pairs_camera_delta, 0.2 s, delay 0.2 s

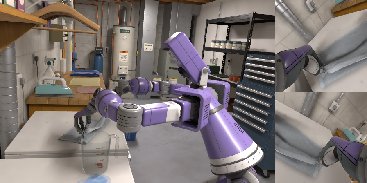R -217 138 1468, -16 96 23, -97 -19 14, 0, tips 15 36 125, 21 51 126, 3 52 126, -12 47 122. L -281 198 1195, -6 97 21, 97 12 -23, 0, tips 15 -36 125, 22 -50 126, 4 -51 125, -13 -47 122. Camera 529, 7 -97 -21

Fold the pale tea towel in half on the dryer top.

R: position x=-47 y=+22 z=+16 rotation rx=+0.7 ry=-1.8 rz=+2.4 thumb thumb_x=+5 thumb_y=+43 thumb_z=-24 index index_x=-3 index_y=-25 index_z=-13 middle middle_x=+2 middle_y=-12 middle_z=-7 ring ring_x=+0 ring_y=+1 ring_z=+0 | L: position x=-42 y=+20 z=+12 rotation rx=+0.2 ry=-1.8 rz=-0.2 thumb thumb_x=+6 thumb_y=-42 thumb_z=-22 index index_x=-4 index_y=+25 index_z=-13 middle middle_x=+1 middle_y=+11 middle_z=-6 ring ring_x=+0 ring_y=+0 ring_z=+0
